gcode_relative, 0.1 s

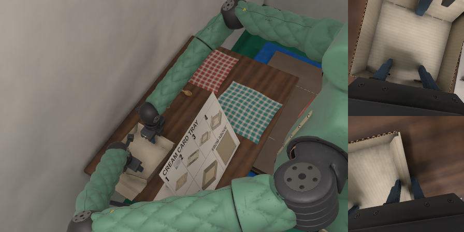R 697 -83 21, -1 -11 -99, -9 -99 11, 27. L 711 76 17, -1 -35 -94, -100 5 -1, 70. Base. Camera 136 738 1534, 29 -51 -81, -87 -49 -1

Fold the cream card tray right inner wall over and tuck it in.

T1 G91 G1 X0.0 Y-0.4 Z0.1 A0.4 B0.0 C0.0 S19.5
T2 G91 G1 X0.0 Y0.0 Z0.0 A0.0 B0.0 C0.0 S69.7
